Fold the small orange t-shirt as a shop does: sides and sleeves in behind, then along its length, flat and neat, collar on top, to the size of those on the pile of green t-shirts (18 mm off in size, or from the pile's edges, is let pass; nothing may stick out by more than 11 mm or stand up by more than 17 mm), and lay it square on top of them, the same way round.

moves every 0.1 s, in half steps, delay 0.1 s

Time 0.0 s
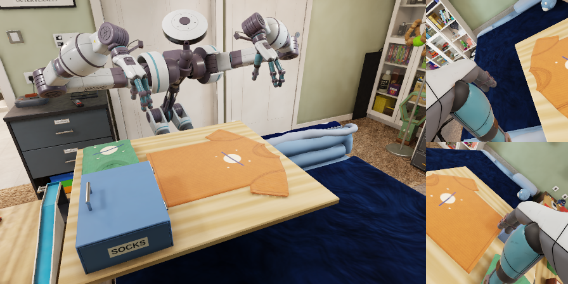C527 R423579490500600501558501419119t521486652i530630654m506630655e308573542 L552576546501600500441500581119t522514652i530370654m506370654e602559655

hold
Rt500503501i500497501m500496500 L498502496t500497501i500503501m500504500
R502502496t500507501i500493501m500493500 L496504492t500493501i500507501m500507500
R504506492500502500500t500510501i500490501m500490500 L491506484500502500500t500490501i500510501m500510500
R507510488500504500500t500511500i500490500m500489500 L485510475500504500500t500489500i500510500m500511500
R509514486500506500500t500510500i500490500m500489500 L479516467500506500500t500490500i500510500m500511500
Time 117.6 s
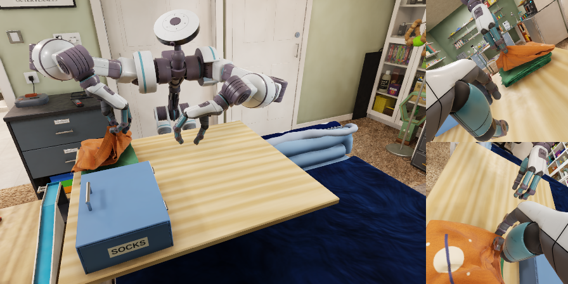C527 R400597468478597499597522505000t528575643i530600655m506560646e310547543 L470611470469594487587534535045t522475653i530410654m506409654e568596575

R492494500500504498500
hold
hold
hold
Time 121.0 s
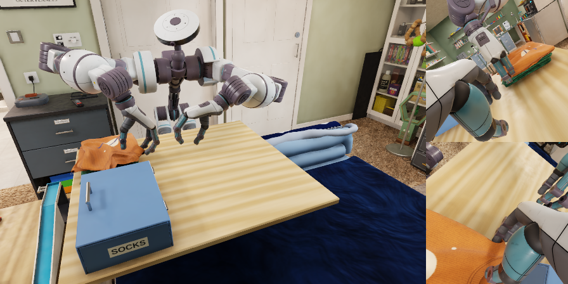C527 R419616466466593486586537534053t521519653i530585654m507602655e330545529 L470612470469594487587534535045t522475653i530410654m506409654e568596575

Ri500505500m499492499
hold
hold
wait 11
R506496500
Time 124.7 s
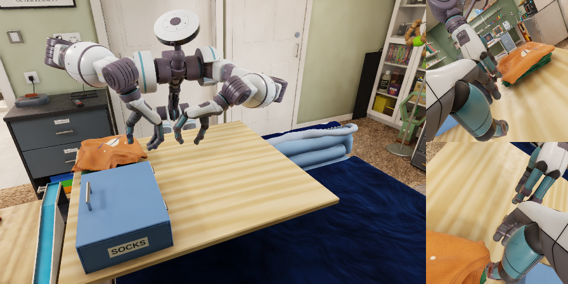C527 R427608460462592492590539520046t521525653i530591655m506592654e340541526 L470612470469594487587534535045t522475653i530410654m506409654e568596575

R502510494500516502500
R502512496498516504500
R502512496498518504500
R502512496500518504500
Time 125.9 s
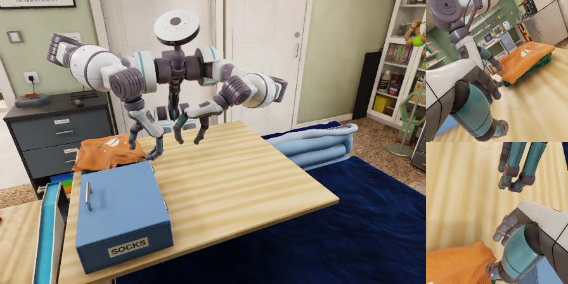C527 R428615458454588507588547488046t521525653i530591655m506592654e344538525 L470612470469594487587534535045t522475653i530410654m506409654e568596575

R498512500500512504500
R498512500500512504500
R498510500500512502500
R498510500502510502500
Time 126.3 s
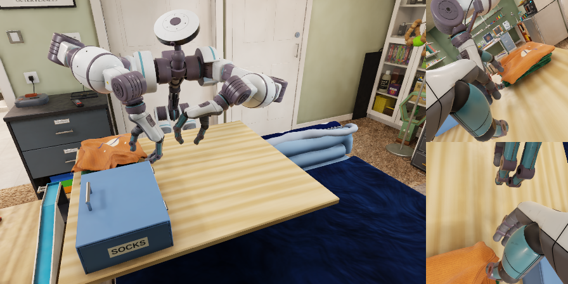C527 R427618458452587511585549480046t521525653i530591655m506592654e346537525 L470612470469594487587534535045t522475653i530410654m506409654e568596575

R496512500502510504500
R494512500500510504500
R494510500500510504500
R494508502500508502500
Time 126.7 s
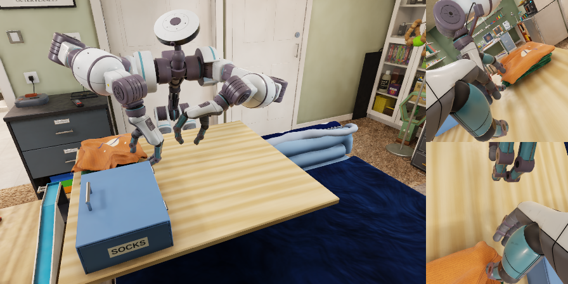C527 R426620458451586516582552474046t521525653i530591655m506592654e346537525 L470612470469594487587534535045t522475653i530410654m506409654e568596575

R494510502500508502500
R492508502
R490506504
R492504504
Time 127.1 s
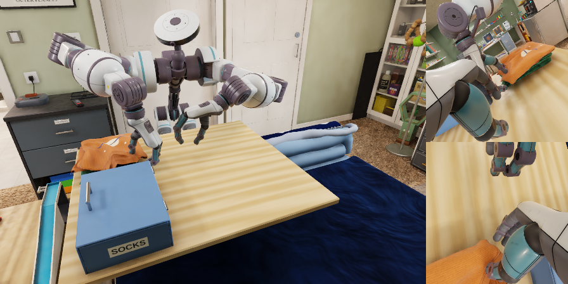C527 R425622459450585518580553471046t521525653i530591655m506592654e346537525 L470612470469594487587534535045t522475653i530410654m506409654e568596575

hold
R498500500
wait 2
Rt500502500i500497500m500497500
Rt500504500i500495500m500495500
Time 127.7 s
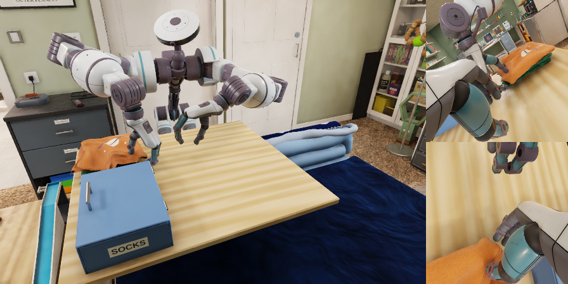C527 R424622459450585518580553471046t521525653i530591655m506592654e345537525 L470612470469594487587534535045t522475653i530410654m506409654e568596575

Ri500495500m500495500
Rt500504500i500495500m500495500
Rt500503500i500495500m500495500
Rt500504500i500495500m500495500
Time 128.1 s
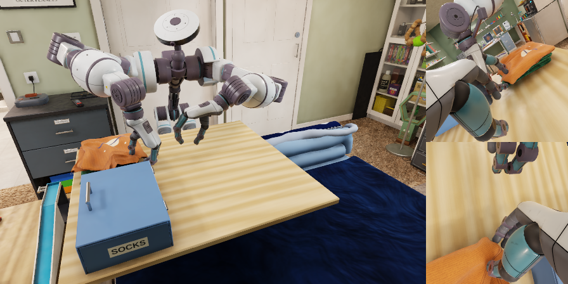C527 R424622459450585518580553471036t521529653i530585655m506585654e345537525 L470612470469594487587534535045t522475653i530410654m506409654e568596575

Rt500504500i500495500m500495500
Rt500504500i500495500m500495500
Rt500504500i500495500m500495500
Rt500504500i500495500m500495500
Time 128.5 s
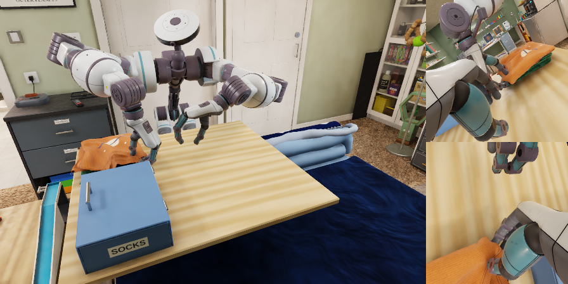C527 R424622459450585518580553471025t521533653i530578655m506579654e345537525 L470612470469594487587534535045t522475653i530410654m506409654e568596575

Rt500504500i500494500m500495500
Rt500504500i500494500m500495500
Rt500505500i500494500m500495500
Rt500505500i500494500m500495500
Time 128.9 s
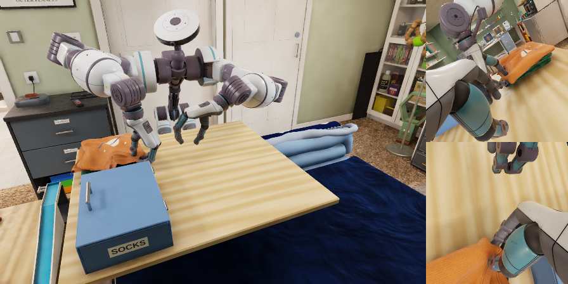C527 R424622459450585518580553471014t522538653i530571655m506572655e345537525 L470612470469594487587534535045t522475653i530410654m506409654e568596575

Rt500505500i500494500m500495500
Rt500505500i500493500m500495500
Rt500505500i500493499m500495500
Rt500506500m500494500
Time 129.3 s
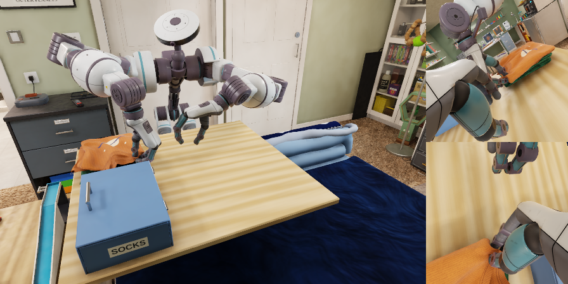C527 R424622459450585518580553471003t522543654i530565655m506566655e345537525 L470612470469594487587534535045t522475653i530410654m506409654e568596575

Rt500507500m500494500
Rt500507498i500495498m500498499
Rt501519494i499488496m500494497
Rt503528489i499481492m501491495
Rt503532487i498478490m501490495
hold
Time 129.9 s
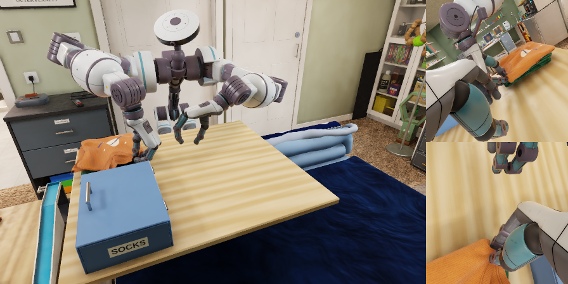C527 R424622459450585518580553471000t521546654i531563655m506560654e345537525 L470612470469594487587534535045t522475653i530410654m506409654e568596575

Ri497479491
hold
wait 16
R498494502
R496484502500502498500
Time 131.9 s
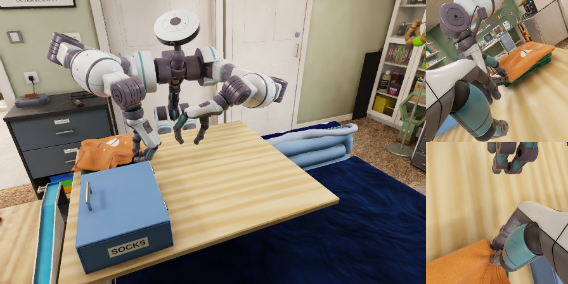C527 R424622459450585518580553471000t520546654i529563655m506560654e345537525 L470612470469594487587534535045t522475653i530410654m506409654e568596575

R494472504498504494500
R490462506498504492500
R484456505496504492500
R480454505496506490500
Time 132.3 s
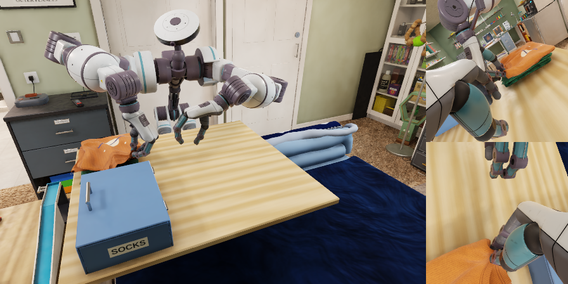C527 R422616460454587518581549468000t520546654i529563655m506559654e341536527 L470612470469594487587534535045t522475653i530410654m506409654e568596575

R478458507497508488500
R474460509495508488500
R471462511494508490500
R469462511494508490500
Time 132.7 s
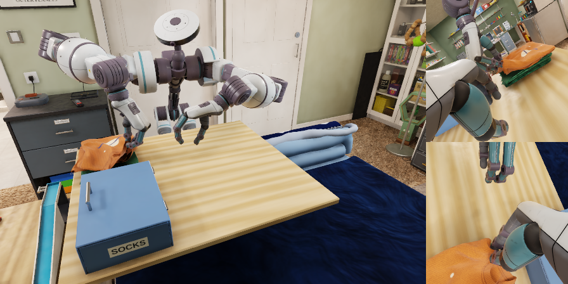C527 R418607462463591517583541462000t520546654i529563655m506559654e332535533 L470612470469594487587534535045t522475653i530410654m506409654e568596575

R465466510495508488500
R461466510495508488500
R457470512495508488500
R457470512495508488500
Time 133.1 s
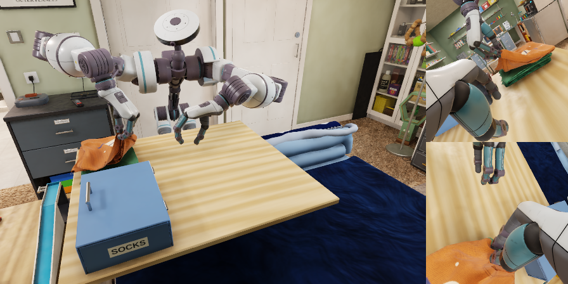C527 R411600464471595515584532456000t520546654i529563655m506559654e321536540 L470612470469594487587534535045t522475653i530410654m506409654e568596575

R455474512494508490500
R453476514494510490500
R453480514496508490500
R455484512496506490500
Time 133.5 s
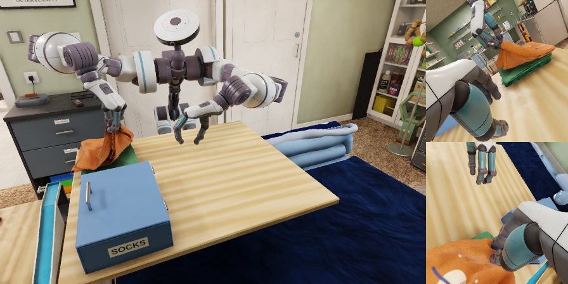C527 R401595466480597512583523449000t520546654i529563655m506559654e309540548 L470612470469594487587534535045t522475653i530410654m506409654e568596575

R466490508496504494500
R478494505498504496500
R490498502
R498500500
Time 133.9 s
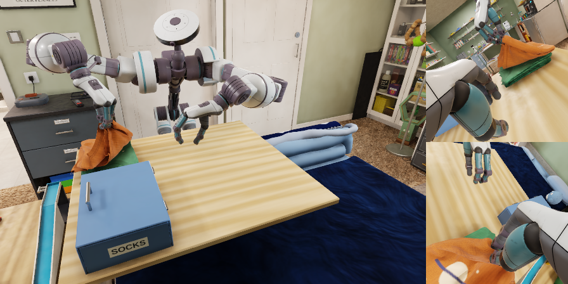C527 R395593468486598510582518446000t520546654i529563655m506559654e301544554 L470611470469594487587534535045t522475653i530410654m506409654e568596575

hold
hold
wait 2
R500496500 L502500500
R500488500498502500500e496506502 L504500500
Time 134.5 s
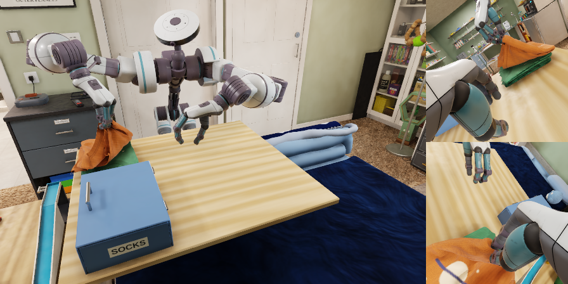C527 R395593468485598510582518446000t520546654i529563655m506559654e301544554 L470611470469594487587534535045t522475653i530410654m506409654e568596575

R500478500498502498500 L508498502
R500468502498504496500 L512496505498500502500
R502458502496504496500 L518494507
R502450504496504496500 L522494509500500502500
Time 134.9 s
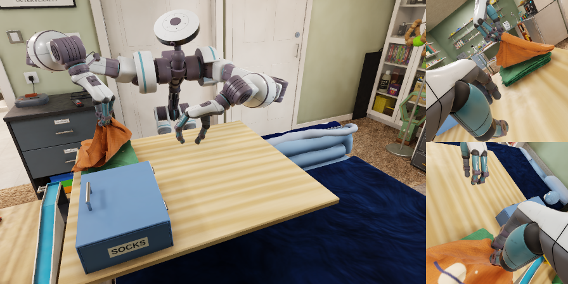C527 R395588468487599510582516444000t520546654i529563655m506559654e300545555 L471611470468594487587534535045t522475653i530410654m506409654e569597576

R504444504496506496500 L526492511e515496515
R504440502496506496500 L528492511500502502500e517496517
R506438502494506496500 L530488511
R508438504494508494500 L532488511500500502500
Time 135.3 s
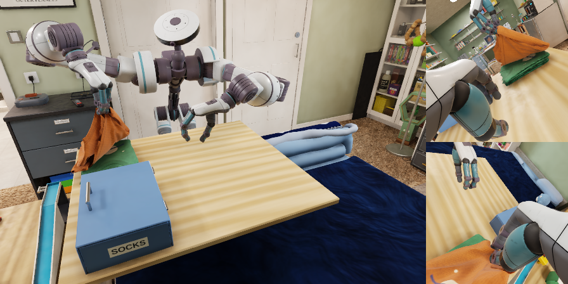C527 R396577469490599507580512441000t520546654i529563655m506559654e300542557 L476610473467593487587536535045t522475653i530410654m506409654e572596579

R508438504496508494500 L533488514500500502500
R510440506496508494500 L535490516498500504500
R512440507494508496500 L537488514
R516440507494508496500 L539486516500500504500e521500525
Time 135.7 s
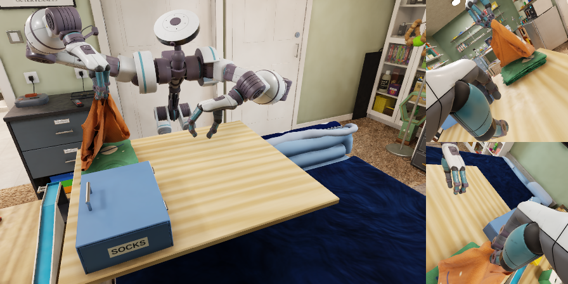C527 R398564469495600504577506436000t520546654i529563655m506559654e301538558 L483607475465593486586537534045t522475653i530410654m506409654e576597583

R522438507496508496500 L539484518500500504500e523500529
R526438507496508496500 L543484520498500506500e523502529
R534438508496510496500 L543482522498500506500e525504533
R538440508496510496500 L545480524498500506500e523502529
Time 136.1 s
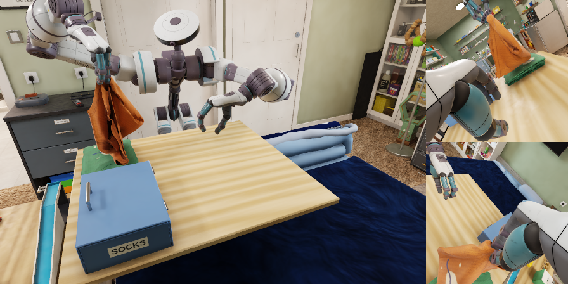C527 R402551471498600501573502432000t520546654i529563655m506560654e303532559 L491604479462591485585541534045t522475653i530410654m506409654e581598589

R542444510496508496500 L545482524e521504529
R544448510496508496500 L545480524500500506500e521502531
R544456510496510496500 L543480524498500506500
R546462510496510496500 L543482522498502506500
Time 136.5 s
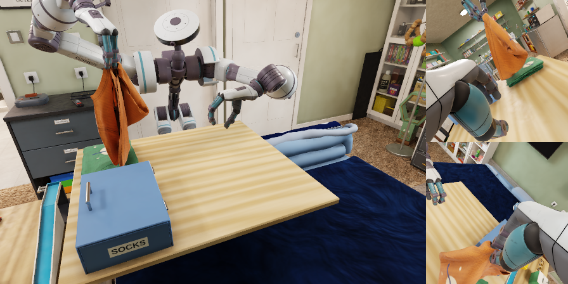C527 R411540472501600498568498427000t520546654i529563655m506560654e308524559 L501599484459590483583544533045t522475653i530410654m506409654e586598596

R548472510496508496500 L541484522
R550480510496508498500e524478495 L537486520500500504500
R551486512496508498500e526476495 L535486520500500504500
R555488515498508498500 L535486518500500504500
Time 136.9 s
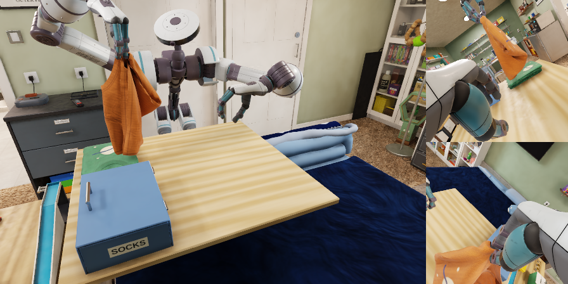C527 R421533474503600495563494423000t520546654i529563655m506560654e314518559 L509596489456588482582548532045t522475653i530410654m506409654e589599602

R559486517498506498500 L535484518498500504500
R561488517498506498500 L535486520e515496525
R563490515498508498500 L533488518500500502500e513494523
R563492515498508498500 L529488517500500504500e511496521
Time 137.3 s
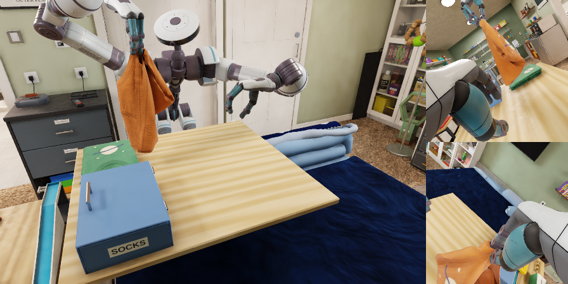C527 R433531477504600494559493419000t520546654i529563655m506560654e321511559 L517593492454587481580550532045t522475653i530410654m506409654e592600607

R559494515498506498500 L527490515
R555496517498506500500 L523492513498500502500
R547496514 L520490511498500502500
R540498510500504498500 L518494509500500502500
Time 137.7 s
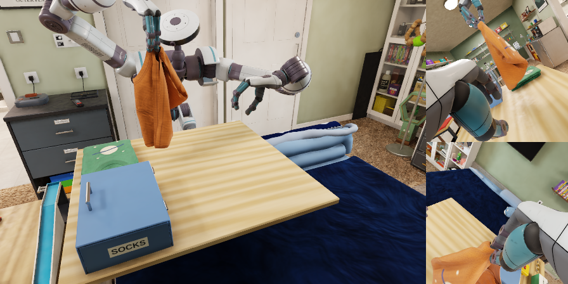C527 R446529481504600492554491417000t520546654i529563655m506560654e329504558 L522590496452585480579552532045t522475653i530410654m506409654e595599611

R528500507 L512496507
R516500505 L506498502
R506500502
R502498500
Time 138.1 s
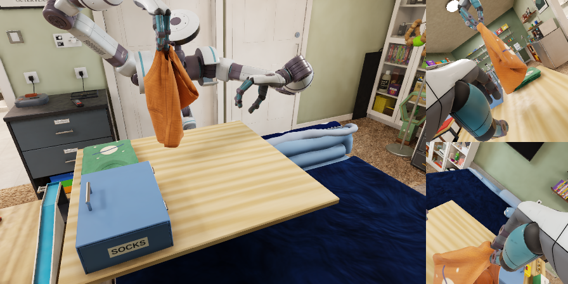C527 R452529482504600492553491416000t520546654i529563655m506560654e334501558 L525589497451585480579553532045t522475653i530410654m506409654e595600613

hold
R500500500
hold
hold
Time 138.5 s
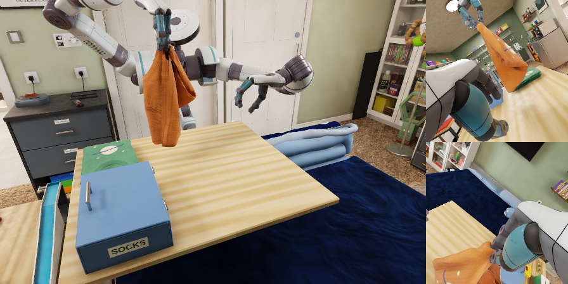C527 R453529482505600492553491416000t520546654i529563655m506560654e334501558 L525589497451585480579553532045t522475653i530410654m506409654e595599613

hold
hold
hold
hold
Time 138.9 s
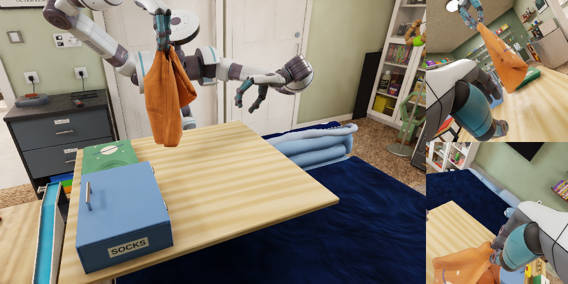C527 R453529482505600492553491416000t520546654i529563655m506560654e334501558 L525589497451585480579553532045t522475653i530410654m506409654e595599613

hold
hold
hold
hold
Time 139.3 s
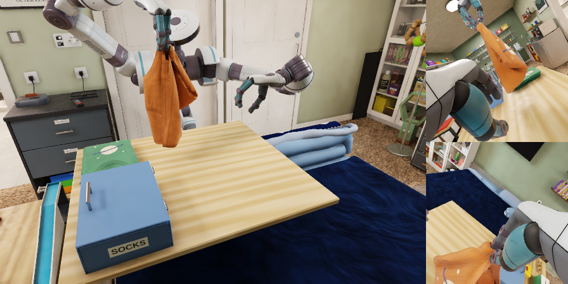C527 R453529482505600492553491416000t520546654i529563655m506560654e334501558 L525589497451585480579553532045t522475653i530410654m506409654e595599613

hold
hold
hold
hold
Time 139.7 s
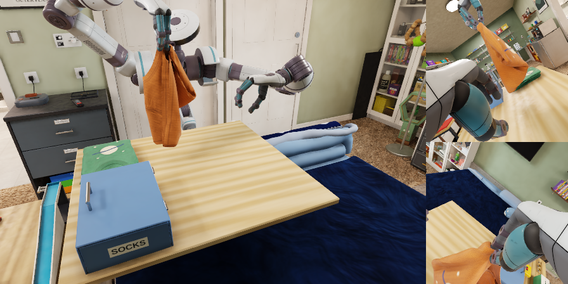C527 R453529482505600492553491416000t520546654i529563655m506560654e334501558 L525589497451585480579553532045t522475653i530410654m506409654e595599613

hold
hold
hold
hold
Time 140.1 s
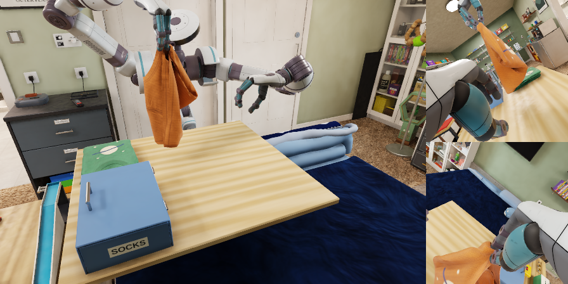C527 R453529482505600492553491416000t520546654i529563655m506560654e334501558 L525589497451585480579553532045t522475653i530410654m506409654e595599613

hold
hold
hold
hold
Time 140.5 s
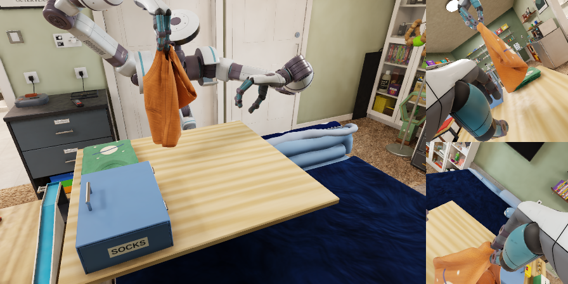C527 R453529482505600492553491416000t520546654i529563655m506560654e334501558 L525589497451585480579553532045t522475653i530410654m506409654e595599613

hold
hold
hold
hold
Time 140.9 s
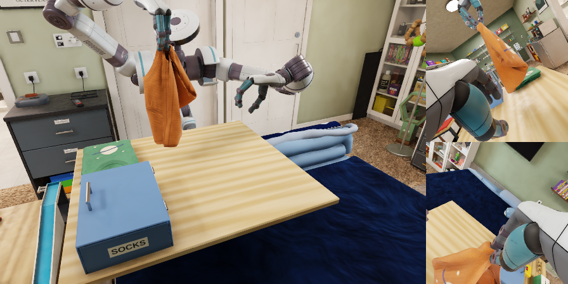C527 R453529482505600492553491416000t520546654i529563655m506560654e334501558 L525589497451585480579553532045t522475653i530410654m506409654e595599613

hold
hold
hold
hold
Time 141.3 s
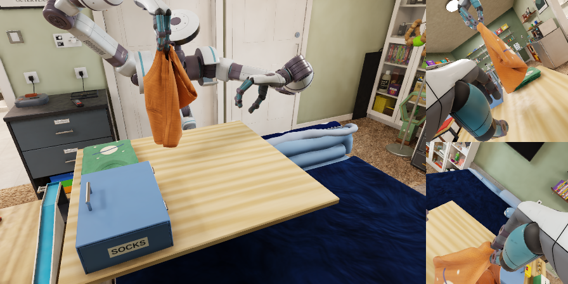C527 R453529482505600492553491416000t520546654i529563655m506560654e334501558 L525589497451585480579553532045t522475653i530410654m506409654e595599613

hold
hold
hold
hold
hold
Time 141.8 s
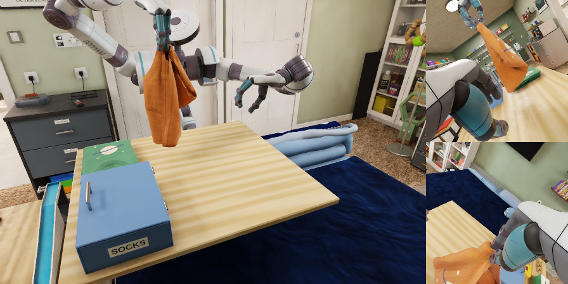C527 R453529482505600492553491416000t520546654i529563655m506560654e334501558 L525589497451585480579553532045t522475653i530410654m506409654e595599613

hold
hold
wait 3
R502500500 L500500502500498502500
R504500500 L500502506502496502500
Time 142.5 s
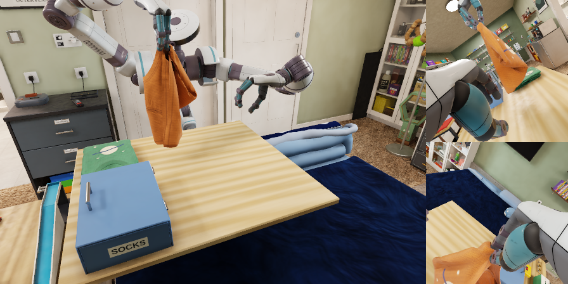C527 R453529482505600492553491416000t520546654i529563655m506560654e334501558 L525589497451585480579553532045t522475653i530410654m506409654e595599613

R510502502 L502504510506494502500
R514502503 L501504514508490504500
R518504503 L503504518510486504500
R522506503 L503506522512482505500
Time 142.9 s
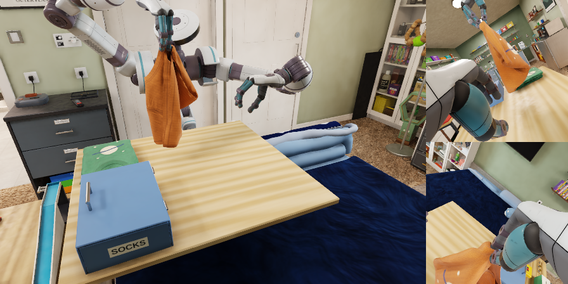C527 R455530482505600492553491416000t520546654i529563655m506560654e335501558 L525590499450585481575553539045t522475653i530410654m506409654e597600616

R524506505 L503506524514480507500e520488549
R524506505 L503508524514480507500
R526506503 L503506526514480507500
R526506503 L501508526514480507500
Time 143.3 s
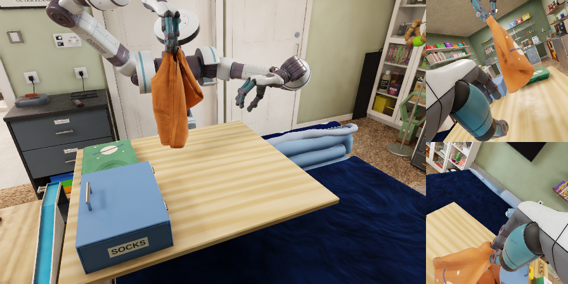C527 R460531483505600492553491416000t520546654i529563655m506560654e339499557 L526591504449584482567551554045t522475653i530410654m506409654e600598625

R526506503e519500489 L503508526514480507500
R524504503e517506483 L503508526514480507500
R524506503500502500500e515508481 L503508526514478507500
R524506503e517506483 L501508526514478507500
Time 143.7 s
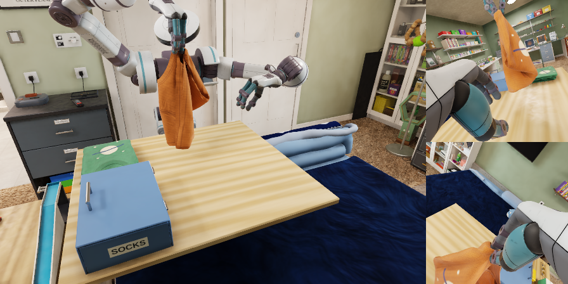C527 R465532484505600493553491415000t520546654i529563655m506560654e342499555 L526593510448584483555548568045t522475653i530410654m506409654e603596635

R526506505e519502487 L503508526514480507500
R526506503e518498491 L503508526514480507500
R526506503e519500489 L503506524514480507500
R526506505e517506485 L503508526516480507500
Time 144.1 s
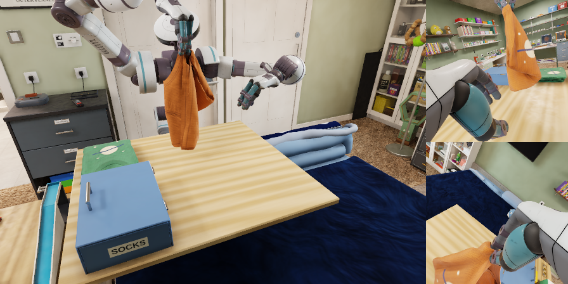C527 R471534485504600492552491415000t520546654i529563655m506560654e346500552 L527595515446583483541543581045t522475653i530410654m506409654e606593645

R524508503e517510483 L503508526516480507500
R524508503e517508483 L503508526514478505500
R526506503e519504489 L501506524514478505500
R526504505e520500491 L503506526514480507500
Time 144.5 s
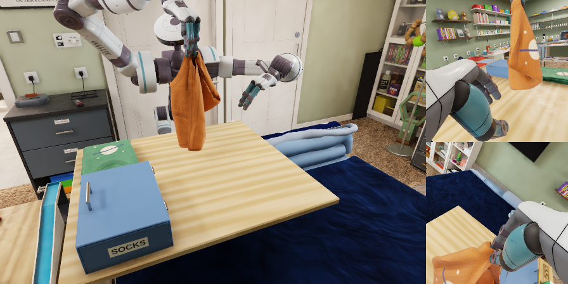C527 R476536485504600492552491415000t520546654i529563655m506560654e350501549 L527596521445582484526535590045t522475653i530410654m506409654e607589653

R526506505e519508483 L503508526514480507500
R526506503e517518475 L503508526514480505500
R524508501e516530467 L501508524514482505500
R520506501e516534463 L501506522514482505500
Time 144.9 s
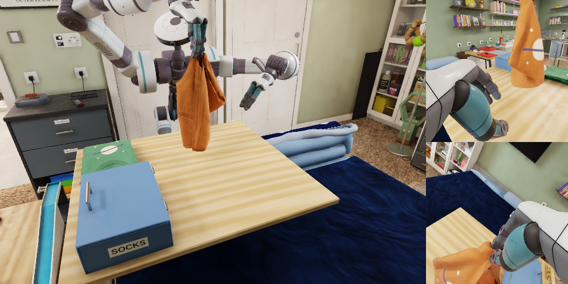C527 R481537486504600492552491415000t520546654i529563655m506560654e354503545 L528598526444581484510526596045t522475653i530410654m506409654e607586661

R518506503e514536463 L501506518512484505500
R514504503e514534467 L501504516508488504500
R510502500e511526474 L501504512506492502500
R506500500e507518482 L502502508504494502500
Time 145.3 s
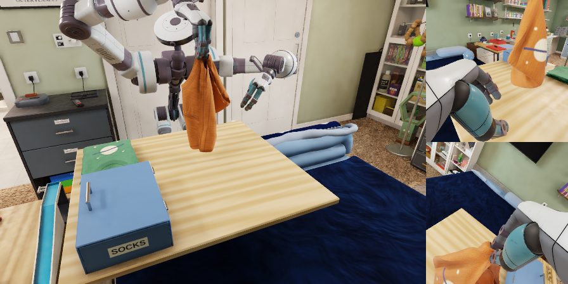C527 R485538487504600492552491415000t520546654i529563655m506560654e357510538 L528599530443580484499519598045t522475653i530410654m506409654e607585666

R504500500e504510490
hold
hold
hold
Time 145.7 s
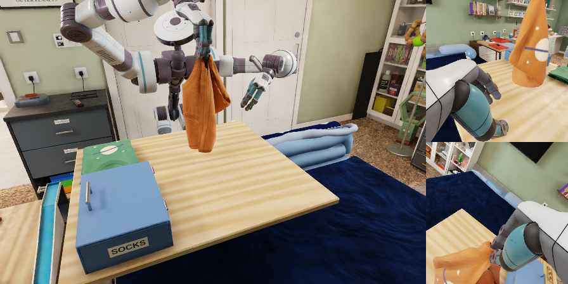C527 R485538487504600492552491415000t520546654i529563655m506560654e358513535 L528599531443580484497518598045t522475653i530410654m506409654e607585667

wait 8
R500500502500498500500 L500500498500502498500
R500500504500494500500 L502500494498506496500
R500502504500486500500 L507500486496510494500
R502502504500480500500 L509500482496514492500
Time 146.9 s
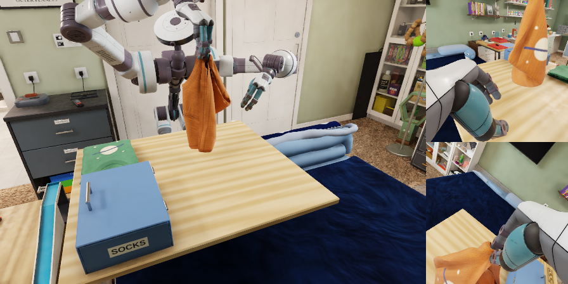C527 R486538487504600492554491416000t520546654i529563655m506560654e357513535 L528599530443581484499518598045t522475653i530410654m506409654e607585666

R502504504500474500500 L509500476494520492500
R502504506500470500500 L511502474494522490500
R502504508500466500500 L513502473493524488500
R504504510500466500500e489536479 L513502473493526486500
